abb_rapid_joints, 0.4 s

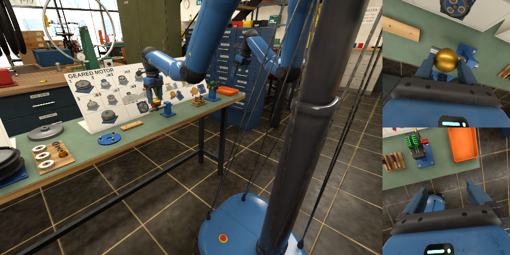R joints 21 -9 131 0 -100 160, 407 -343 192, 35 -14 -93, -5 -99 13, 94. L joints -4 21 80 0 -102 -166, 564 178 111, 0 0 -100, 17 -99 0, 58. Torso joints 816. Base. Camera -257 696 439, 64 -61 -46, -69 -72 -1
T_ROB_R: MoveAbsJ [21.3,-9.4,130.8,-0.1,-99.6,160.2], vmax, fine, tool0;
T_ROB_R: g_MoveTo 94.0;
T_ROB_L: MoveAbsJ [-4.4,21.4,80.5,0.1,-101.8,-166.0], vmax, fine, tool0;
T_ROB_L: g_MoveTo 57.8;
Set_torso [815.8];
Set_base [0.0,0.0,0.0];

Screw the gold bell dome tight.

T_ROB_L: MoveAbsJ [-4.4,21.3,80.6,0.1,-101.9,-142.6], vmax, fine, tool0;
T_ROB_L: g_MoveTo 72.8;
Set_base [0.0,0.1,0.0];
